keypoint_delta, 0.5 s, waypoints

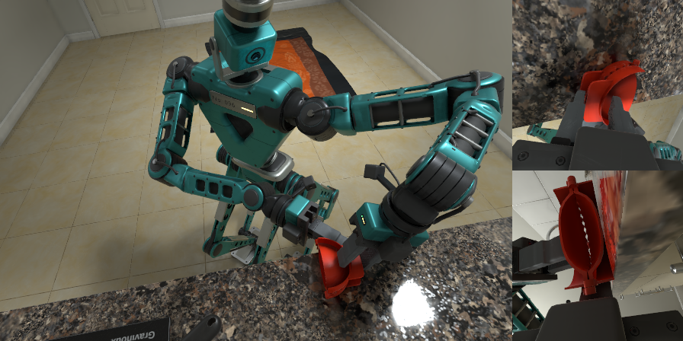R 122 532 299, 79 4 -62, -3 100 2, 0. L 128 503 258, -37 93 -1, -93 -37 -2, 33. Camera 549, -6 72 69, 100 9 0

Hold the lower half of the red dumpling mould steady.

R500502500500501499500501500 L459458498547520504514498503
